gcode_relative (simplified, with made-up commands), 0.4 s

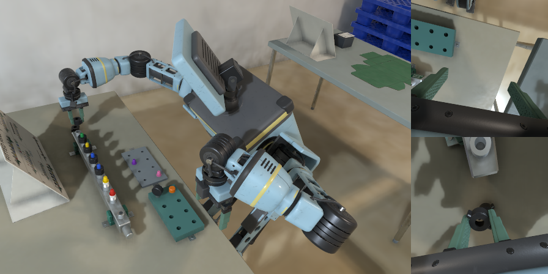R 533 -562 68, -1 0 -100, 100 1 -1, 33. L 382 291 256, 0 0 -100, 0 100 0, 110. Base. Camera 784 800 994, -46 -65 -60, -85 52 8

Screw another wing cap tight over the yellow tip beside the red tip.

T1 G91 G1 X-0.2 Y2.6 Z5.5 A0.0 B0.0 C2.2 S26.2
M100 (base) -0.6 -0.2 -0.1
